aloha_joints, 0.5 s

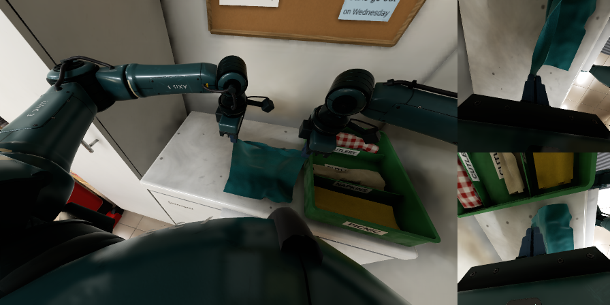R joints 90 33 -89 108 79 -88 -16, 460 -96 168, 20 0 -98, -98 -2 -20, 2. L joints 88 37 -86 110 -100 90 -16, 455 120 166, 18 0 -98, -98 -3 -18, 2. Torso joints 439. Base. Camera 103 24 514, 62 20 -75, 31 -95 0
[1.535, 0.645, -1.508, 1.912, -1.754, 1.568, -0.273, 0.02, 1.572, 0.574, -1.547, 1.881, 1.385, -1.539, -0.284, 0.02, 0.439, 0.000, 0.000, 0.000]

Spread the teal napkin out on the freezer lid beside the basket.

[1.468, 0.589, -1.544, 1.719, -1.812, 1.483, -0.398, 0.04, 1.502, 0.514, -1.582, 1.688, 1.326, -1.461, -0.403, 0.05, 0.439, 0.000, 0.000, 0.000]
